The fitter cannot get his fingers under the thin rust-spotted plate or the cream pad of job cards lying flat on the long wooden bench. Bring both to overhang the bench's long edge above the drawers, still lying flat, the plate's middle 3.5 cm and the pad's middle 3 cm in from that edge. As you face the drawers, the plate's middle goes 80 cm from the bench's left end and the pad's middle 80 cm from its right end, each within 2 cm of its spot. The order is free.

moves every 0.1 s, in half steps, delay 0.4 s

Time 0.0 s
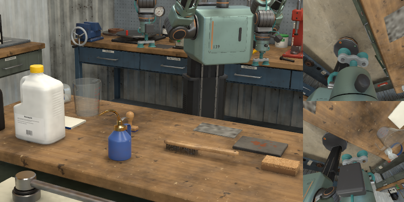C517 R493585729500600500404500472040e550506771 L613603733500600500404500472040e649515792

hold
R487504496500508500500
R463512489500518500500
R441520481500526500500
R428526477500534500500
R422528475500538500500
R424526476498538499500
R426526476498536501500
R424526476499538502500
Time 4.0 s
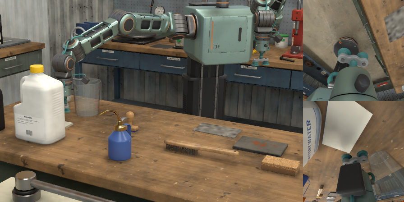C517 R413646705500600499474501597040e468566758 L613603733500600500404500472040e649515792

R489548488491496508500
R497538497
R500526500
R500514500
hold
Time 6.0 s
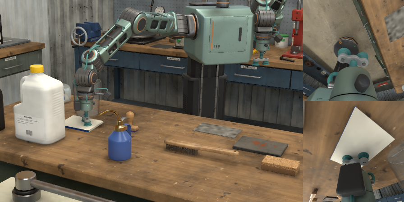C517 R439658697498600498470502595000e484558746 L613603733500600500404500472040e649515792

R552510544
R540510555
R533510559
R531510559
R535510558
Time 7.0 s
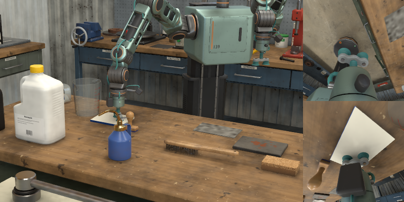C517 R467659715499600497470502595000e499539746 L613603733500600500404500472040e649515792

R602510521
R602510521
R600510521
R601510519
R602510515
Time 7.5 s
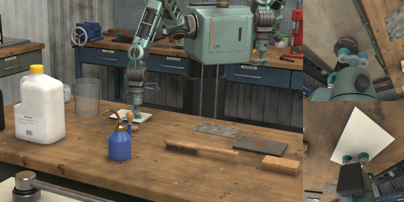C517 R489659723498600497470502595000e513533745 L613603733500600500404500472040e649515792

R603510511
R604508509
R605508505
R604510501
R596510499
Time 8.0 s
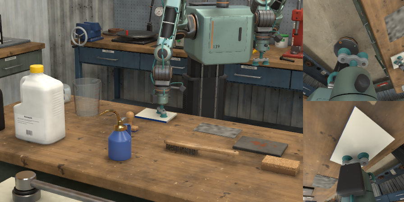C517 R515659727498600497470502595000e529530745 L613603733500600500404500472040e649515792

R588510498
R570508497507498498500
R547508497
R523508498
hold
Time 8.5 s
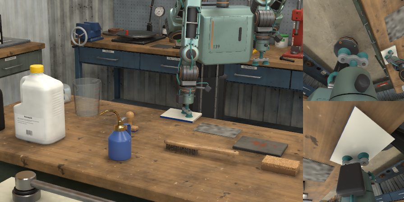C517 R542659727499600497470502595000e546530746 L613603733500600500404500472040e649515792

hold
hold
R502508501502500499530
hold
hold
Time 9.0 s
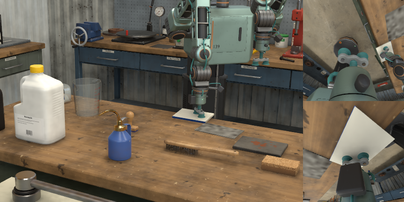C517 R550659726499600498470501595000e550530747 L613603733500600500404500472040e649515792

hold
hold
R498500499e504500501
R499492498e503494505
R501472496e500478515
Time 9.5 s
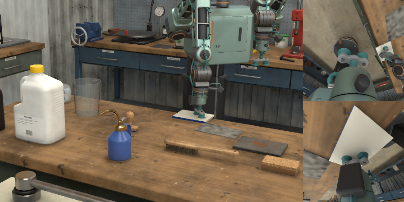C517 R550659726499600499470501595040e550531747 L613603733500600500404500472040e649515792

R506454487500498500500 L500500500
R521444462498490499500
R537446438494480500500
R547458422489474501500
R552472413489470501500
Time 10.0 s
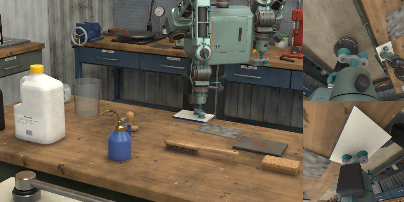C517 R550655725500600499470500595040e550526750 L613603733500600500404500472040e649515792

R556480408490468499500
R553486409488470499500
R553490409487470501500
R555492410487468501500
R555494410488468499500
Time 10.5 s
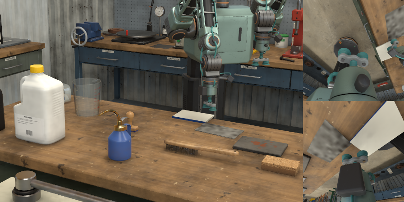C517 R561644706500600492450506587040e555525752 L613603733500600500404500472040e649515792

R556496408486470498500
R554500407486470498500
R554502407487468501500
R553506409487470501500
R552510413488476499500
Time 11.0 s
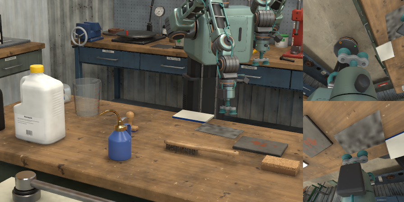C517 R576641681503598483428514568040e561537747 L613603733500600500404500472040e649515792

R541516431492486498500
R526518453
R511514476
hold
hold
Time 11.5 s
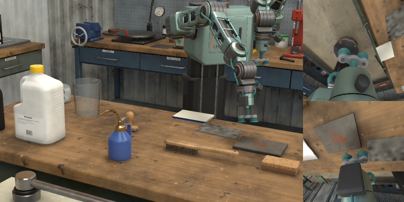C517 R590643657508596475413519546040e563560739 L613603733500600500404500472040e649515792

hold
R500522500500500500460
R501544498502500501500
R501554498
R501550498
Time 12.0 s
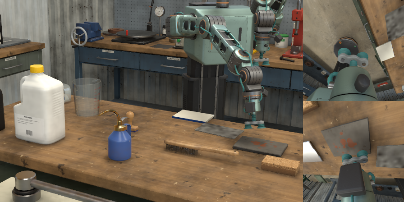C517 R592645653509596474413520545040e562566738 L613603733500600500404500472040e649515792

R499538502500500500500
R499526502
R499516502
hold
hold
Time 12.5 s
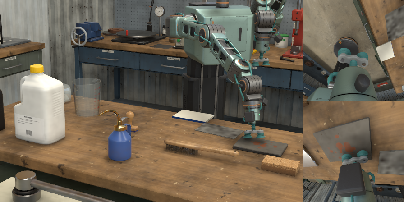C517 R592656653509596475413519545000e562577737 L613603733500600500404500472040e649515792

R510508517 L523500515
R520506533 L547500532
R532504555 L567500549
R539502567 L580500556
R544502577 L585498558
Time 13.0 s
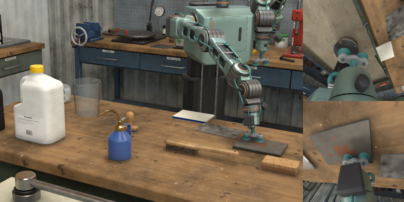C517 R592657653509596475413519545000e562578737 L614603733500600500404500472040e650514793

R546502584e553444534 L582500555
R547502589 L566500546
R547504589 L550500535
R541504589e523458528 L525500520
R530504590503498503500e503456518 L508500507
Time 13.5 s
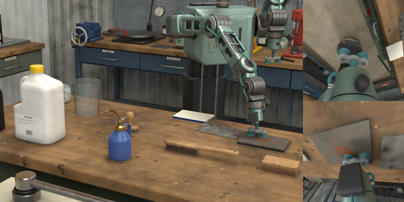C517 R600657667509596474413521545000e572560743 L633603747500600499404499472040e668508804

R505504585e486458506
R483502574e475460499
R472502552e476470497
R472502532
R481502515
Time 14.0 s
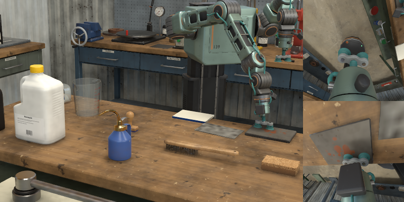C517 R611657690509596474414521546000e576548750 L642603753500600500404500472040e673506808

hold
hold
hold
hold
hold
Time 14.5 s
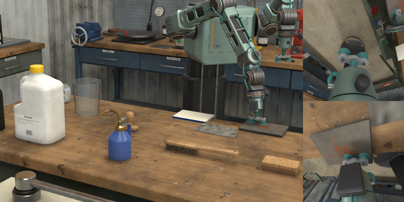C517 R606657699509596475413520545000e573543749 L642603753500600500404500472040e673506808

L499498498
hold
L498500499
hold
hold
R495502503500500500530
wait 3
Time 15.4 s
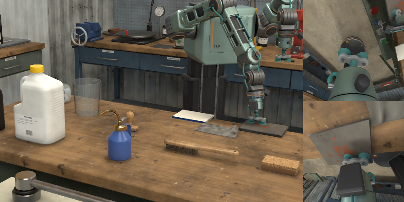C517 R606657699509597475413520545000e573543749 L642603753500600500404500472040e673506808

hold
hold
R500500500
R500496500
R500482500
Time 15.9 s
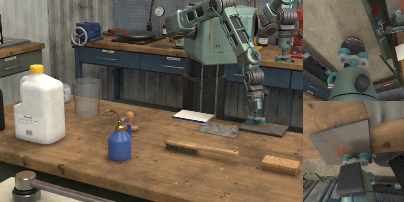C517 R605657700509597476413519545040e573543749 L642603753500600500404500472040e673506808

R500464500
R502440507505500504500
R508418515517500507500
R514410525524498509500
R517412534526498512500
R519426537524498511500
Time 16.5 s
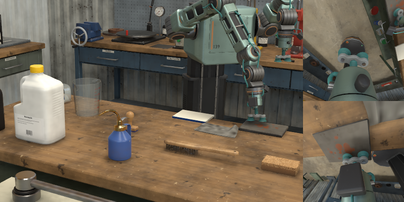C517 R606648701508597478413517545040e571537752 L642603753500600500404500472040e673506808

R518446532521498508500
R512468522513500504500
R505488510506500502500
hold
R500500500
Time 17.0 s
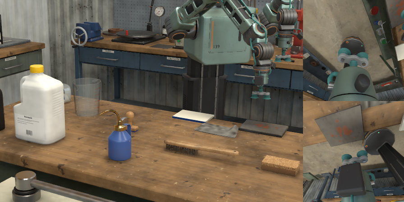C517 R610630708501600497411502546040e570527758 L642603753500600500404500472040e673506808

hold
hold
hold
hold
hold
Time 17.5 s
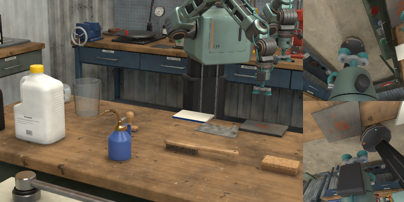C517 R611628710500600500411500546040e570526759 L642603753500600500404500472040e673506808

hold
hold
hold
hold
hold
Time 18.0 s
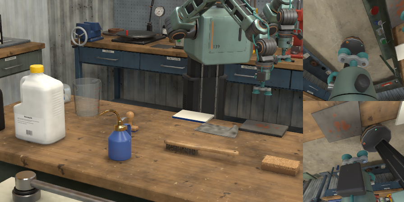C517 R611628710500600500411500546040e570526759 L642603753500600500404500472040e673506808

done
